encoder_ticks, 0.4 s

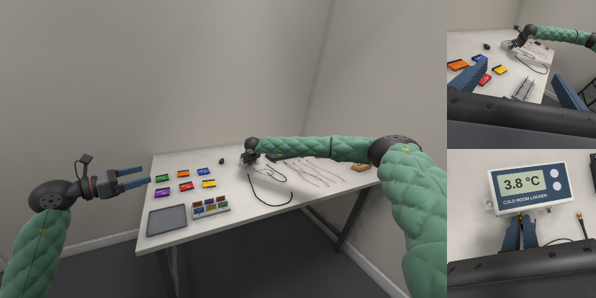R joints 98 51 -107 94 -119 65 44, 940 -381 38, 52 -19 -83, 7 -96 26, 7. L joints 22 25 0 133 -99 67 -10, 645 150 227, 44 -90 -8, -89 -44 14, 110. Torso joints 529. Camera 151 -22 522, 89 -21 -41, -23 -97 0
3159,2630,827,3121,694,2785,2553,7,2302,2332,2045,3560,925,2813,1940,110,529

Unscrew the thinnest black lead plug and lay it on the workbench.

3197,2536,705,3135,479,2990,2572,0,2302,2333,2046,3561,925,2813,1941,110,529
